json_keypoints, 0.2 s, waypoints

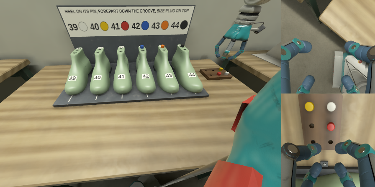R 242 -654 115, 1 0 -100, -18 98 0, 31, tips 0 -22 123, 22 0 123, 0 23 123, -22 0 123. L 384 325 224, 31 0 -95, 71 -66 23, 65, tips 0 39 123, 39 0 123, 0 -39 123, -39 0 123. Base. Head -40 43. Camera 139 -54 311, 56 -47 -68, -65 -76 0
{"right": {"points": [240.7, -653.5, 235.0, 246.2, -678.9, 115.1, 237.0, -628.4, 114.9], "thumb": [0.0, -22.2, 122.8], "index": [22.4, 0.0, 123.2], "middle": [0.0, 22.6, 123.0], "ring": [-22.3, 0.0, 123.2]}, "left": {"points": [347.0, 324.9, 338.0, 414.6, 296.9, 233.8, 353.8, 353.5, 214.1], "thumb": [0.0, 39.4, 123.3], "index": [39.1, 0.0, 122.9], "middle": [0.0, -39.4, 123.0], "ring": [-39.3, 0.0, 123.0]}, "base": [0.0, 0.0, 0.000], "head": [-0.704, 0.749]}

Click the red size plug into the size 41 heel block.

{"right": {"points": [226.9, -665.5, 196.0, 232.4, -691.2, 76.1, 223.2, -640.4, 76.0], "thumb": [0.0, -21.6, 122.7], "index": [22.7, 0.0, 123.3], "middle": [0.0, 22.8, 122.8], "ring": [-21.9, 0.0, 123.2]}, "left": {"points": [347.5, 324.9, 337.8, 415.1, 296.9, 233.5, 354.2, 353.6, 213.8], "thumb": [0.0, 38.7, 123.1], "index": [39.3, 0.0, 123.0], "middle": [0.0, -38.7, 122.8], "ring": [-39.1, 0.0, 123.1]}, "head": [-0.703, 0.749]}
